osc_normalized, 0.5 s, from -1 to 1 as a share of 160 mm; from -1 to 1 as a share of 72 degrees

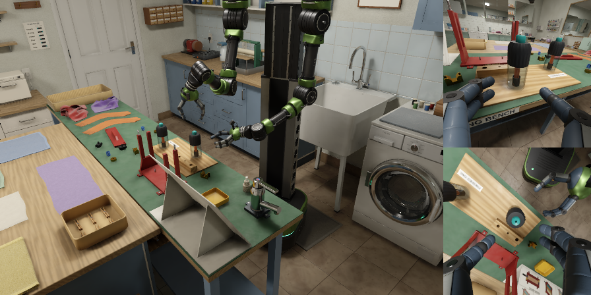R 567 -213 1105, -2 5 -100, -43 90 5, 72, tips 0 -45 145, 12 44 147, -12 44 147. L 486 -137 944, 71 -67 -21, -68 -73 0, 74, tips 0 46 145, 12 -45 146, -12 -45 146. Camera 1754 690 1722, -75 -46 -48, -51 86 -4

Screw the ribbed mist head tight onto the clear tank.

done
